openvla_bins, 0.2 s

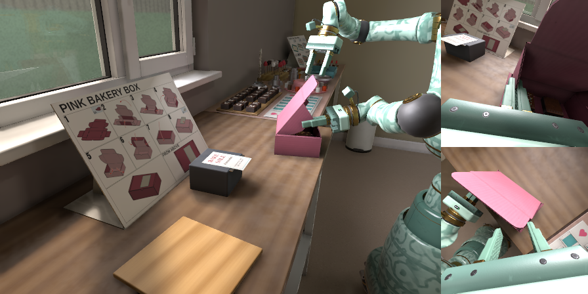R 340 -270 1076, -27 95 15, -63 -29 72, 49. L 274 -76 967, -96 17 23, 14 -43 89, 2. Base. Camera 425, 0 -92 -39

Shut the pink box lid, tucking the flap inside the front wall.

113 122 115 126 80 110 122 128 128 128 128 128 128 0 128 128 128
